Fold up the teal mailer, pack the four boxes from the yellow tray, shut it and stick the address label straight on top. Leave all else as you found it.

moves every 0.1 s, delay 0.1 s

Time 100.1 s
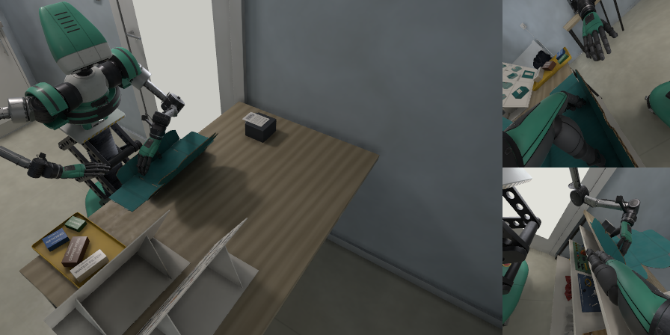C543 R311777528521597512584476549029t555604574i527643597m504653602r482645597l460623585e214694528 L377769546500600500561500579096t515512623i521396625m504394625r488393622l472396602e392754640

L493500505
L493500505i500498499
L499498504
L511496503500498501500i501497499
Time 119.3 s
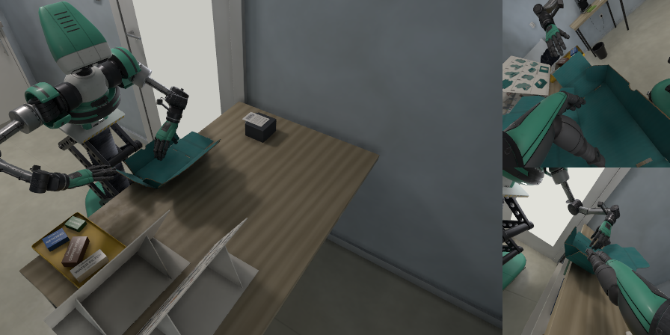C543 R344741491512598514564482574028t555604574i526643597m505651606r483645597l461620589e249704499 L401748557500600499558500581096t515512623i521394624m504393625r488393622l472396602e400743643

R516475516494499505500 L513473545
R506490507 L513475546
L514479548500498501500e509488541
R499500500 L514484549499497502500e506488548
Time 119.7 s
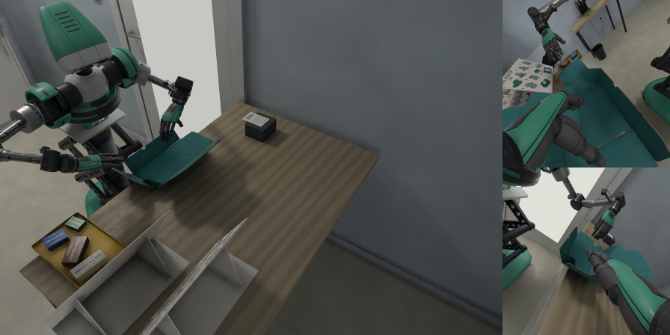C543 R346737493508599510565487575028t555604574i526643596m505651606r483645597l461621588e253703498 L406739573500600499557501582096t515512623i521394624m504393625r488393622l472396602e404740656

L516493552497494503500
L516501553495492504500
L516508553493490505500
L516511552492489505500
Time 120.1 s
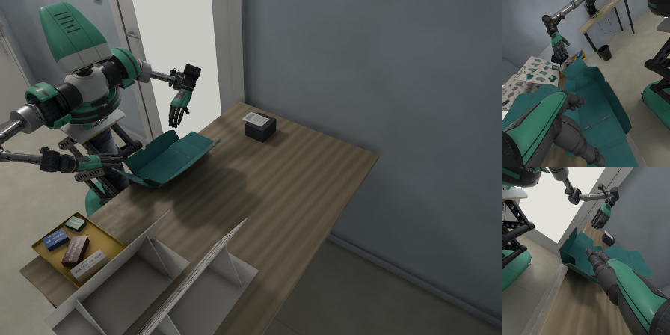C543 R347737494509599510565486575028t555604574i526643596m505651606r483645597l461621588e253703498 L412738594496600491548510587096t515512623i521394624m504394625r488393622l472396602e400740679

L516512552492488504500
L514511549493489503500
L509507532496494502500
L504504512499498501500
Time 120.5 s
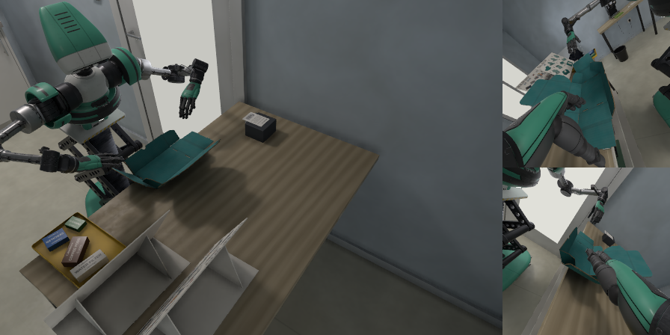C543 R346737494509599510565486575028t555604574i526643596m505651606r483645597l461621588e253703498 L418742612493598480535521591096t515512623i521394624m504394625r488393622l472396602e389741699

L501501500
hold
hold
hold
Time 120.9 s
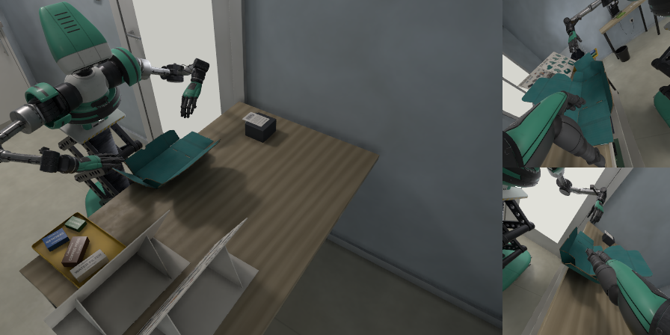C543 R347737494509599510565486575028t555604574i526643596m505651606r483645597l461621588e253703497 L418742612493598480534521592096t515512623i521394624m504394625r488393622l472396602e389741699

R499498501
R499498501
hold
hold
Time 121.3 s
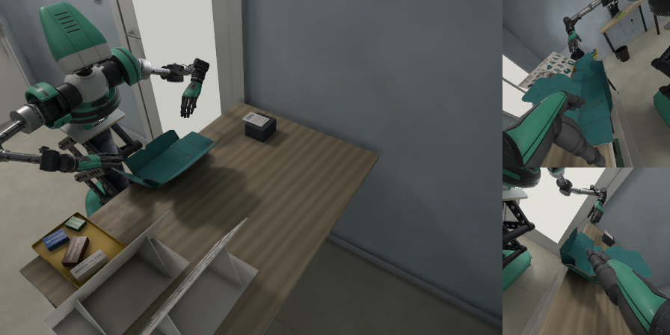C543 R346737494509599510565486575028t555604574i526643596m505651605r483645597l461621588e252703498 L418742612493598480534521592096t515512623i521394624m504394625r488393622l472396602e389741699

Rm500502498l499503497
R500499500t504497501i500498503
Rt520478513i498491510m499492506r500497503
Rt521449532i496476521m499477516r502488512l502497504
Rt496422544i495468523m499468518r503480516l506491510
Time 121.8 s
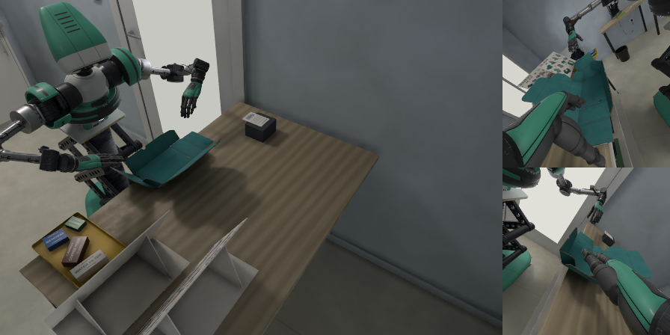C543 R346736494509599510565486575039t574583588i524633608m504641613r483641602l461622586e252703498 L419742612493598480534521592096t515512623i521394624m504394625r488393622l472396602e389741699

Rt451410537i497476515m500470512r504475517l508488512
Rt442432518i498484507m500477505r503474513l508488511
Rr502484507
Rt482485497r501490503l503496503
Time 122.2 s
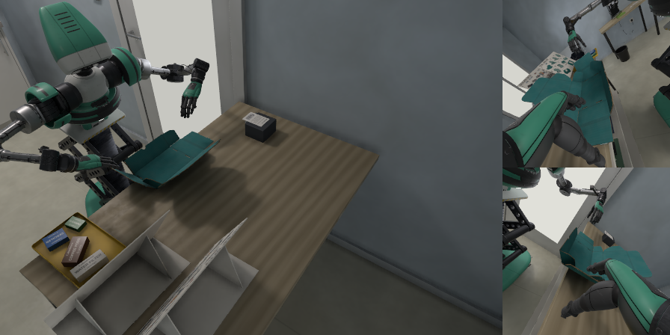C543 R346736494509599510565486575096t520492624i521602625m504607625r488609621l470607600e252703498 L418742612493598480534521592096t515512623i521394624m504394625r488393622l472396602e389741699

Rr500497501l502499501
Rt497497499l502498501 Lt507496502i501497499m500499500
Rl501498502 Lt537473501i502488494m500491499r499496499l500499500
Lt558443487i504472483m500474493r498485494l497496497
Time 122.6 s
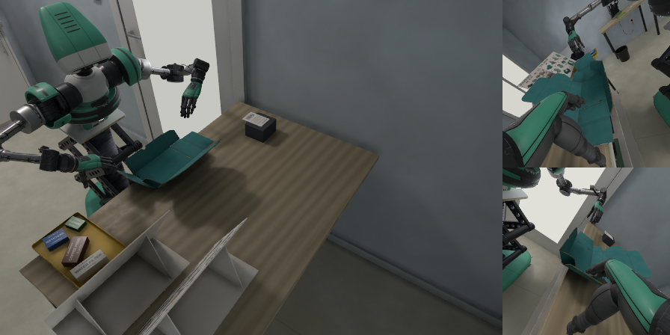C543 R346736494509599510565486575096t516488623i521601626m504607625r487607621l472605601e252703498 L418742612493598480534521592096t528506625i522390623m504391625r488392622l472396602e389741699

Lt550419467i505468476m500467487r497478489l494491493
Lt510413453i504477481m500471484r496475484l490484486
Lt482437463i502489489m500479484r497478483l491484485
Lm500488489r498486488
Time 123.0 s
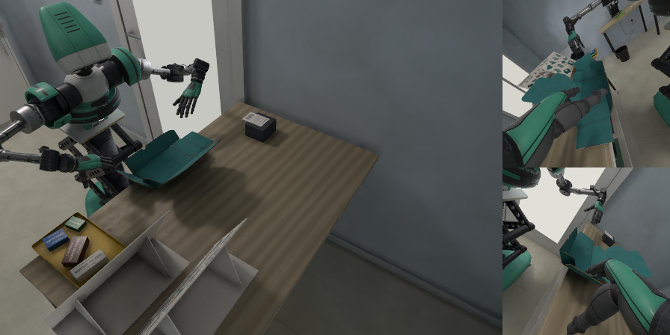C543 R346736494509599510565486575096t515487623i521601626m504607625r487607621l472605602e252703498 L418742612493598480534521592031t565402577i526361603m504350606r483360602l462382591e389741699

Lr499493493
Lt494497499i500499498r499497497l498496495
Li500496495l499497497
Lr500499499
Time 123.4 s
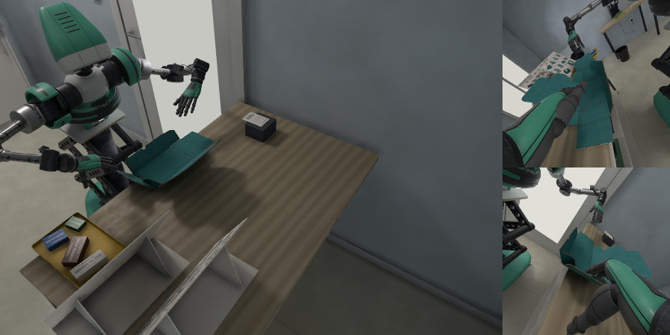C543 R346736494509599510565486575096t515487623i521601626m504607625r487607621l472605602e252703498 L419742612493598480534521592027t555396574i526361602m504347602r482355598l460378587e389741699

Ll499497496
R501500501 L499500501
R511499513499499500500 L491509509500499501500l500499499
R524498527498498501500e517491496 L480520519499497501500l500501501e470518517
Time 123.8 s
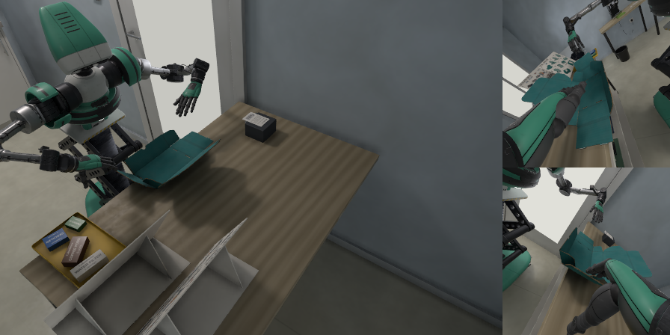C543 R349736497508599510564487576096t515487623i521601626m504607625r487607621l472605602e253702497 L416745614492598480533521592028t555396574i526359601m504347602r482355597l460376584e387741701

R532498537497497503500 L472528526499496500500i501497496e456528518
R534497538497498503500 L471529527499496500500
R534498538497498502500 L471529527499496501500
R534498537497498502500 L470529526500496501500
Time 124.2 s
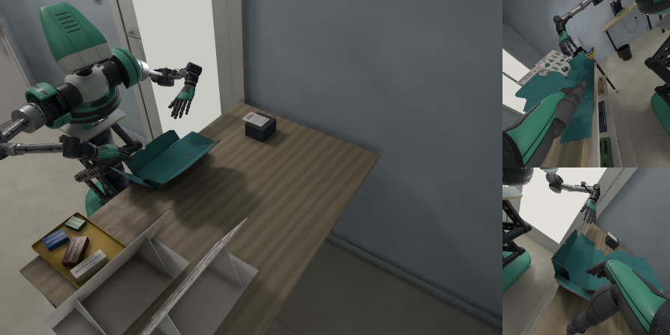C543 R362736510504600506562492578096t515487623i521602626m504607625r487607621l472605602e265698495 L406755624493597477528524593028t555396574i527359600m504347602r482355597l460377585e367753707

R534498537497497502500 L470530525500496501500
R534497538497497501500e538487502 L471531523500497500500
R534498538497498501500e539486505 L471534514500498500500
R533499537497498501500e538488507 L473535502500499501500
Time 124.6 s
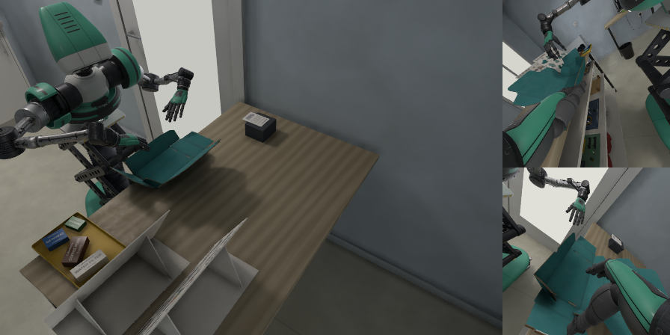C543 R377735527500600501559499581096t515487623i521602626m504607625r487607621l472605602e281693496 L393770633495597476523524594028t555396574i527359600m504347602r482355597l460377585e343760708

R527515529498499501500e533497506 L481525497
R521535519499499500500e523508503 L492511497500500500500
R516550513e516515501
R513554512e516518501
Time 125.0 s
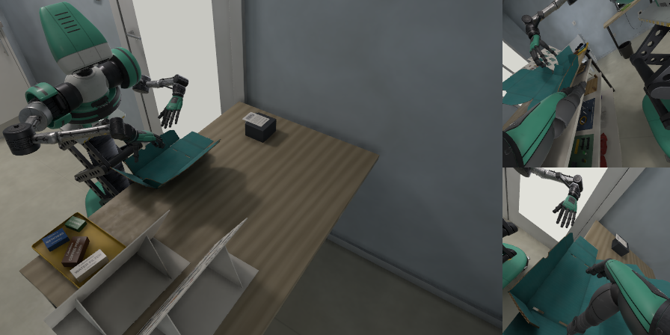C543 R385747534499600500558500582096t515487623i521602626m504607625r487607621l472605602e292695497 L390775632494597476523524594028t555396574i527359600m504347602r482355597l460377585e336761708

R511549510e515516502
R509544508
R506533505
R503526503
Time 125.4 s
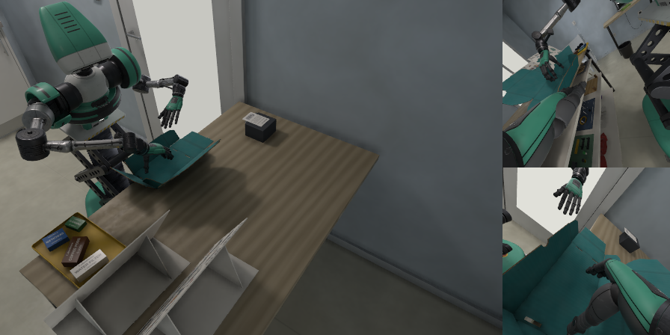C543 R389765538499600500558500582096t515487623i521602625m504607625r487607621l472605602e298701498 L390775632494597476523524594028t555396574i527359600m504347602r482355597l460377585e336761708

R501519500
R500516500
R500515500
R500514500
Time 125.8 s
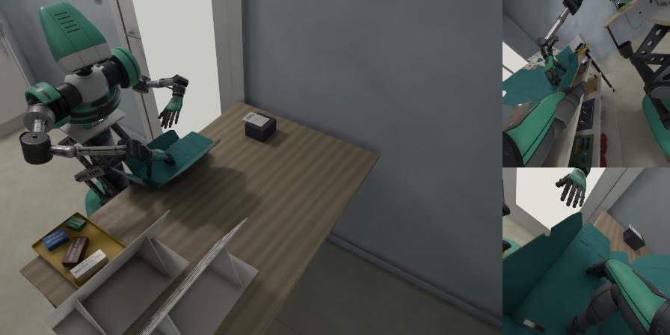C543 R390772538500600500558500582096t515487623i521602625m504607625r487607621l472605602e299705498 L390775632494597476523524594028t555396574i527359600m504347602r482355597l460377585e336761708

R499511500m500500501
Ri501505498
R499510500t500501500i501506498
Rm499500502
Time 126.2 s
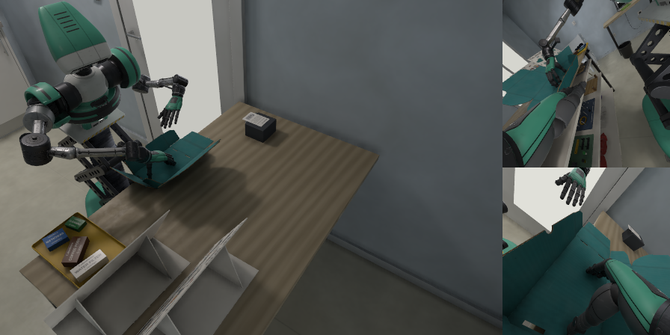C543 R390772538502600502558497581096t515487623i521603625m505606624r487607621l472605602e298706498 L390775632494597476523524594028t555396574i527359600m504347602r482355597l460377585e336761708

R499510500498500503500i500506498
Rt500502501i500501500
L502500500
Rm499501502 L503500500
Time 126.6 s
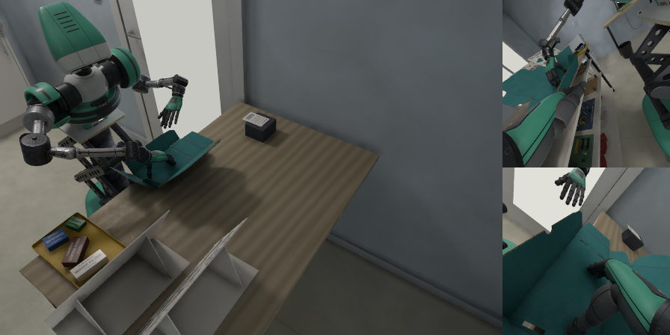C543 R390772538502600502558497581096t515487623i521606624m504606625r487607621l472605602e298706498 L390775632494597476523524594028t555396574i527359600m504347602r482355597l460377585e336761708

hold
Rt500502500 L502500499
Rt500502500
Rm498502501
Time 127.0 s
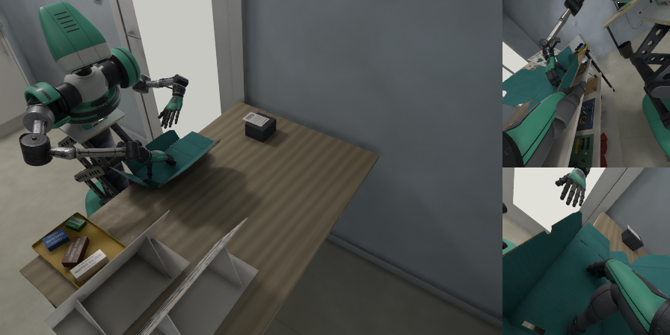C543 R390772538503600502558497581096t515487622i521606624m505606625r487607621l472605602e298706498 L390775632494597476523524594028t555396574i527359600m504347602r482355597l460377585e336761708

Rt501503500
hold
Rt501503501
Rt501505501
Rt501506502
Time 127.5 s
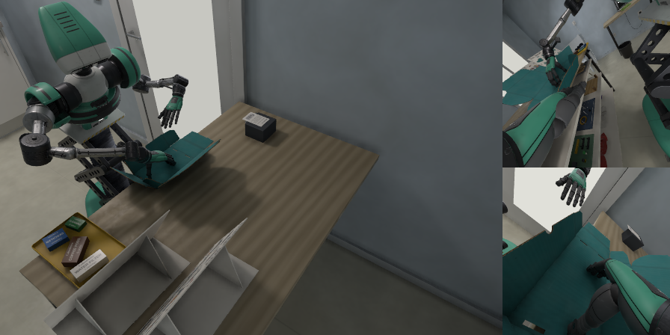C543 R390772538503600502558497581096t515488622i521606624m504606625r487607621l472605602e298706498 L390775632494597476523524594028t555396574i527359600m504347602r482355597l460377585e336761708

hold
Rt501505501
Rt501504501
hold
hold
hold
Rm498502501
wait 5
Rm497502501
hold
hold
hold
L492501486
L483502473
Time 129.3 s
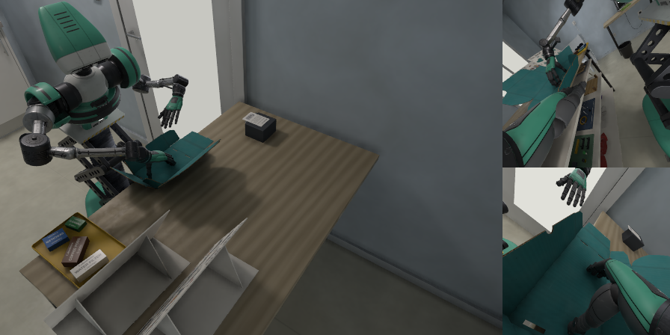C543 R390772538502600502558497582096t515489623i521606624m504606625r487607621l472605602e298706498 L389775630494597476523524594028t555396574i527359600m504347602r482355597l460377585e336761708

Rm498502501 L480503466
L487504467
L503503476501501500500
L520500485501502500500
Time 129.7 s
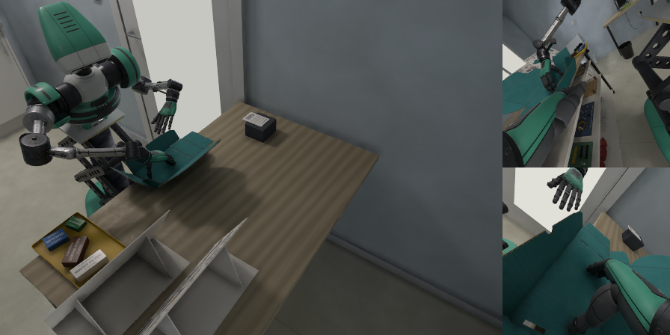C543 R390772538502600501558497582096t515490623i521606624m504607625r487607621l472605602e298706498 L383776618494597477524523594028t555396574i527359600m504347602r482355597l460377585e340763706

R500511500t501502500 L530499492502504500500
L533498494502505500500
L533498495503505499500
Rt501503501 L532498495503504499500
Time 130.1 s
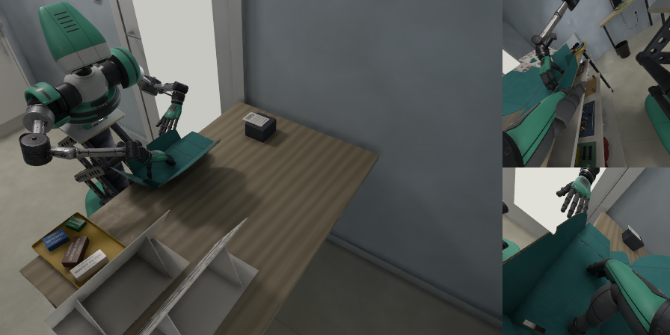C543 R390772538502600501558498582096t515490623i521606624m504607625r487607621l472605602e298706498 L395775615494598481530520593028t555396574i527359600m504347602r482355597l461377585e357762703

Rt501502500 L531498493503504499500
L530497490503505499500
L529496485504505498500
Rt501502501 L527495482505506498500e537494478
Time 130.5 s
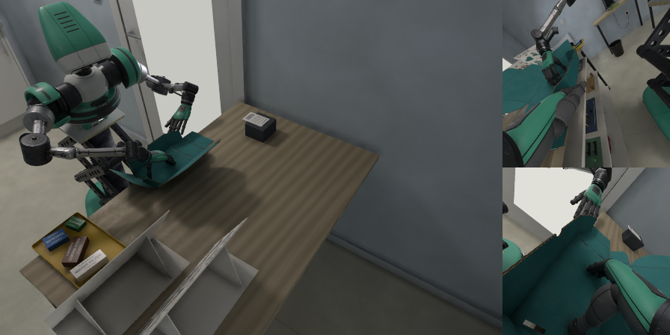C543 R390772538502600501558497582096t515490622i521606624m504606625r487607621l472605602e298706498 L405774612494599486536516592028t555396574i527359600m504347602r484356598l460377585e372759698

Re505497502 L523492478508506496500r498499499
L517489475511507495500r498499499
L511487472513507494500
L505487471513508493500m499498498
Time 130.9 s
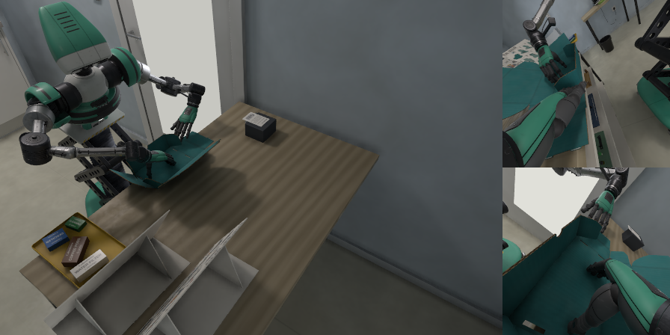C543 R390772538502600501558497582096t516490623i521606624m504606625r487607621l472605602e298705498 L413770604499600499545501589027t555396574i527359600m505348603r482355597l460377585e387754685

L499486471513508492500r501501500
L495487474512507492500e524487466
Rt501503500 L496491484508505495500m500498498e515490479
L499497494m500500499e506495493
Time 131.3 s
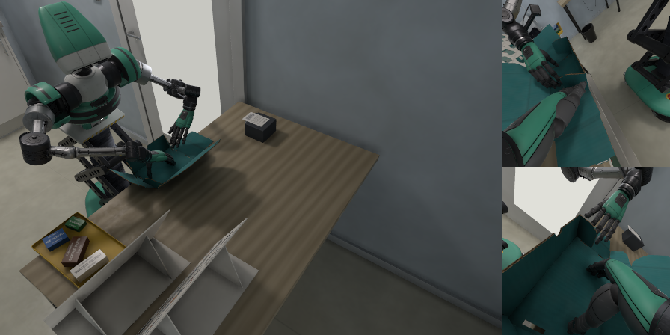C543 R390772538502600501558497582096t516490623i521606624m504606625r487607621l472605602e298705498 L412765593511598517554480582028t555396574i526360601m504346602r483356597l460377585e397750672

Rt501503501 Lm500501501
Li500496494r500500501
hold
Rm498502500 Li501496493
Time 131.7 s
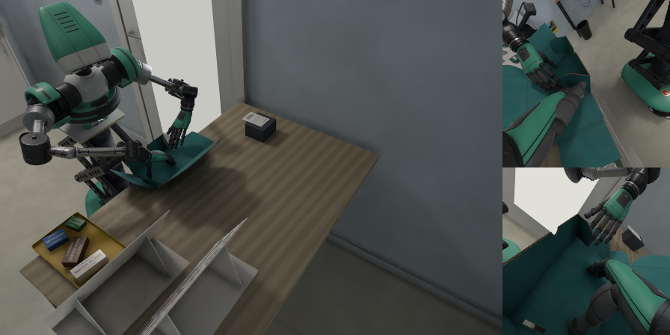C543 R390772538502600501558498582096t516490623i521606624m504606625r487607621l472605602e298705498 L412764593511598517554479581028t555396574i526359600m504347602r483355598l460377585e397749672

Rt500503501 Li501496493
L501502499i501496493
Rt500502500 Li501497493r500500499
Li501497493
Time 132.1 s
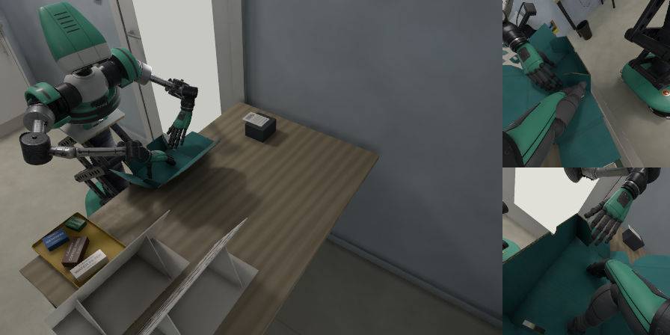C543 R390772538502600501558498582096t516490623i521606624m504606625r487607621l472605602e299705498 L412764593511598517554479581029t555396574i526357598m504347602r483356598l460377585e397749672

Li501499495
Rt500503501m498502501 Li501495492
Li501498498
L503492499i501499500r500500501e505493500
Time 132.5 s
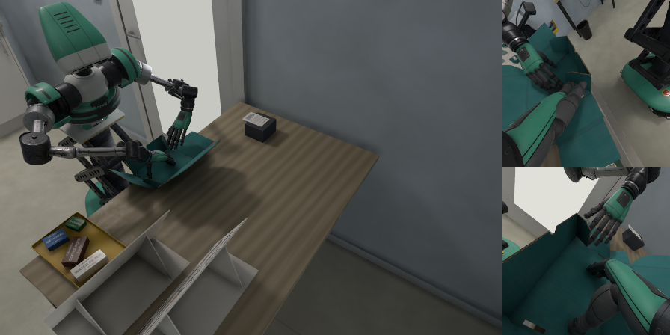C543 R390772538502600501558498581096t515490623i521606624m504607625r487607621l472605602e299705498 L412764593511598517554479582031t555396574i527354591m504347602r483356597l460377585e397749672

L504476499i501501502e513480501
L506464501i501501502e517470504
Rt500502500m498502502 L508460504499499501500i500501502e516467507
L513470511496495503500e508474517
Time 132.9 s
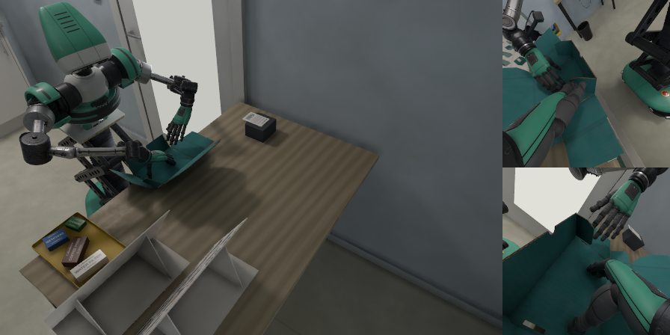C543 R390772538502600501558498581096t515490623i521606624m504607625r487607621l472605602e299705498 L413754593512598517554479581030t555396574i528355593m504347602r483356598l460377585e403739673

L520488521492490505500i499501502r500500499e496487531
Rt500503501 L525504529489487506500i499502503
L527512532488487506500
L530517528489487505500i500500501e480504535
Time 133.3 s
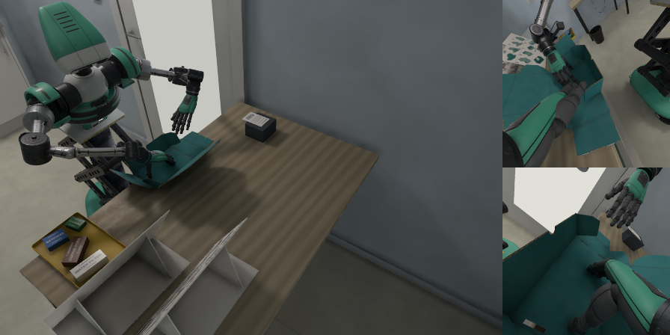C543 R390772538503600502558497581096t515490623i521606624m504606626r487607621l472605602e298705498 L422750603502600504541495591029t555396574i527357597m504347602r483356597l460377585e399736688

L536522521490489504500e484508521
Rt500503500m498502500 L541528512493492503500r500500501
Rt500502500 L545532503
L547532493499499500500
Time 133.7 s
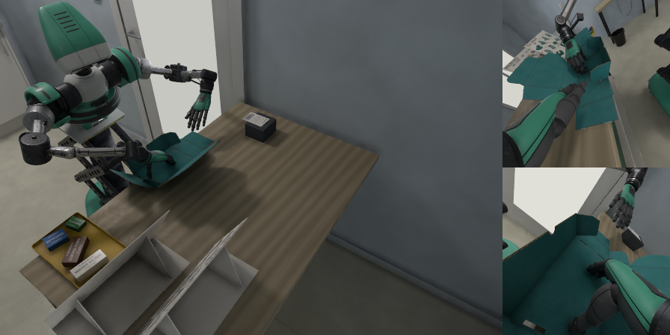C543 R390772538502600501558497581096t515490623i521606624m504607626r487607621l472605602e298705498 L435759609498600493530507595030t555396574i527356596m504347602r483355597l460377585e395740691

L547529484499500500500
L546525477499500500500
L545520470499500500500r500500499
L536514465499500499500
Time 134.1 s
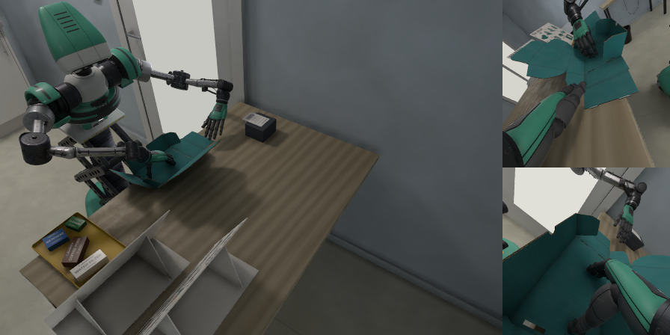C543 R390772538502600501558498581096t515490622i521606624m504606625r487607621l472605602e298705498 L454770602496600491530509595030t555396574i527356596m504347602r483356598l460377585e402741672

L519509461499500499500
L502505463
L489502466
L482500477500501499500
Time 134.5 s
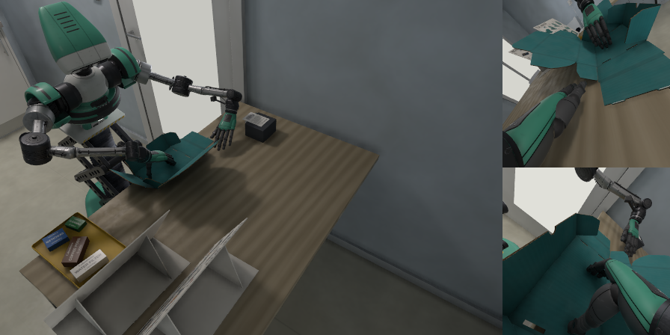C543 R390772538502600501558498581096t515490622i521606624m504607625r487607621l472605602e298705498 L459773588496599490529510595030t555396574i527356596m504347602r483356597l460377585e404740660

L478501493
L478501506500501500500r500500501
L480501512500503500500
L481503511500505500500i503502502
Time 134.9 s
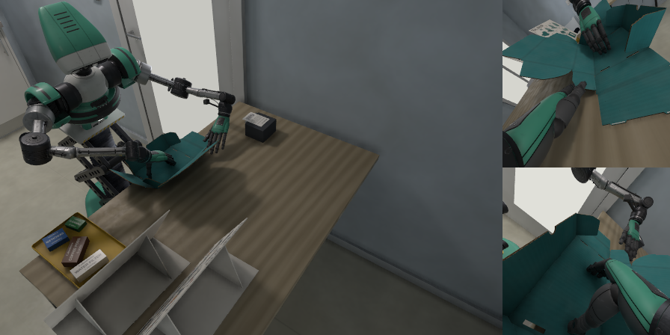C543 R390772538502600501558498582096t515490623i521606624m504607625r487607621l472605602e298705498 L450773586497599490531510595030t555396574i525355596m504347602r483355597l460377585e401744667

L482501509500505500500
L481501507500505501500
L480501505500505501500
L479501503501505501500e496501513
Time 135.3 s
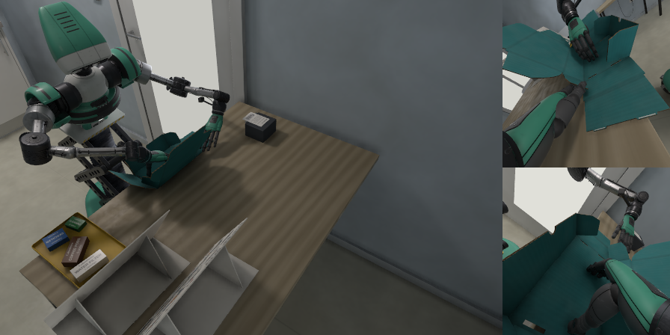C543 R390772538502600501558498581096t515490623i521606624m504607625r487607621l472605602e298705498 L442773590496599490537511592029t555396574i526357598m504347602r483356598l460377585e399747673

L479500502501505500500
L479500501501505500500
L480499500502505500500i502499499
L481498496502505500500r500500499
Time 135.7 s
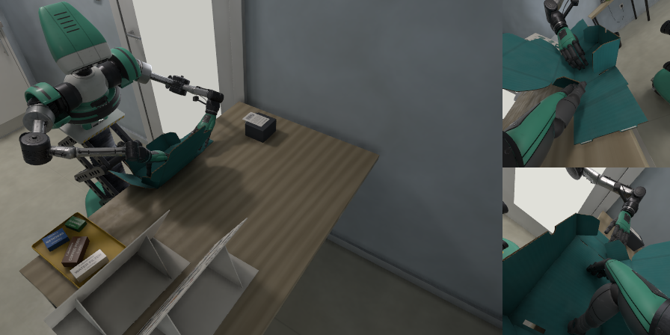C543 R390772538502600501558498581096t515490623i521606624m504607625r487607621l472605602e298705498 L432772591496600492543509590029t555396574i527357597m503347603r483356598l460377585e397747677

L482498491503506499500
L485498484503506499500i499500500
L489498479503506499500m502499498
L493491482m502498498
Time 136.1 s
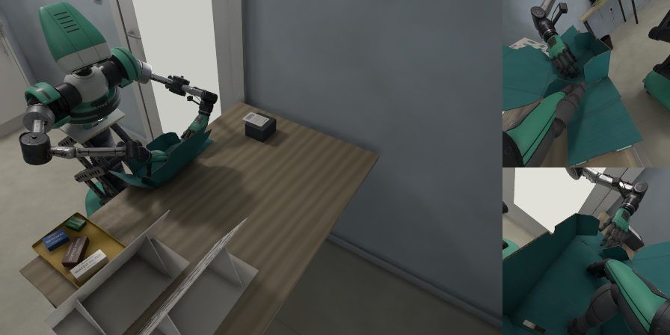C543 R390772538502600501558498581096t515490623i521606624m504607625r487607621l472605602e298705498 L425771586498600496551504586028t554396574i527357597m504348603r483356597l460377585e398747673

L497478492501502500500
L500466501m500499499
L501462505
L500469515498496501500r500499499
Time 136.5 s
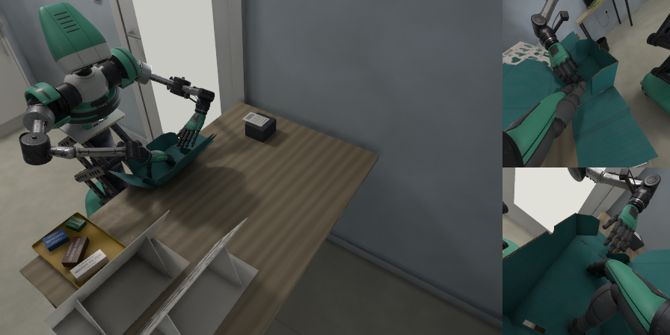C543 R390772538502600501558498581096t515490623i521606624m504607625r487607621l472605602e298705498 L424761584498600497552504585030t555396574i527357597m505346601r483356597l460377585e401744670

L499481530496491502500m499500500
L498494543494487504500r500500501
L496502548492485504500r500500501
L496507547492484504500
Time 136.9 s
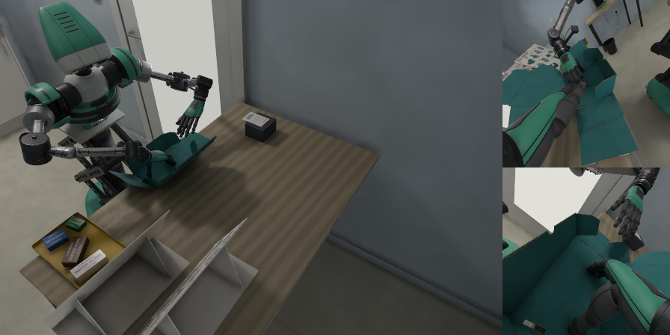C543 R390772538502600501558498581096t515490623i521606624m504607625r487607621l472605602e298705498 L423754600496599488537513592030t555396574i527357597m504346601r483355597l460377585e394743690

L495507543493485503500e460504548
L495507541493486503500e455521530
L495509541493485503500e449530521
L497508537494487502500e454524515
